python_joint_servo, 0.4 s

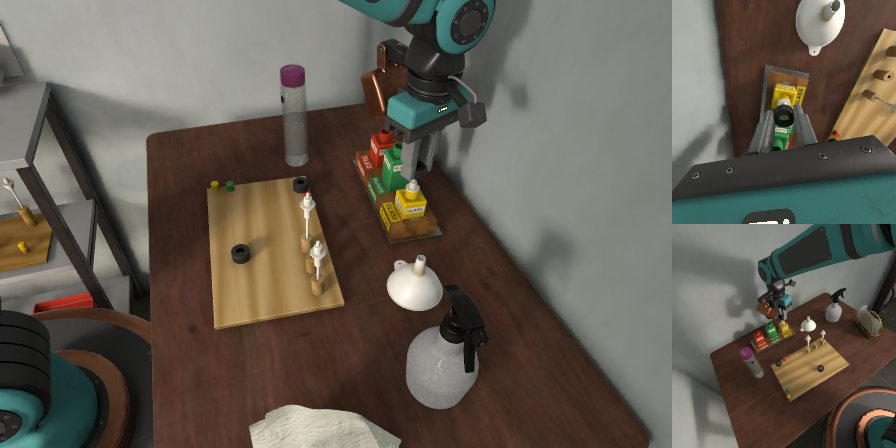R joints 6 7 111 0 62 -103, 682 -67 117, 0 0 -100, -99 -12 0, 26. Camera 291 -460 522, 39 60 -70, 85 -52 2
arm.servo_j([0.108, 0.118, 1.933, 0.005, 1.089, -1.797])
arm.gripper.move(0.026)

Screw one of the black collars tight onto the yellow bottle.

arm.servo_j([0.107, 0.131, 1.955, -0.002, 1.049, -2.186])
arm.gripper.move(0.000)
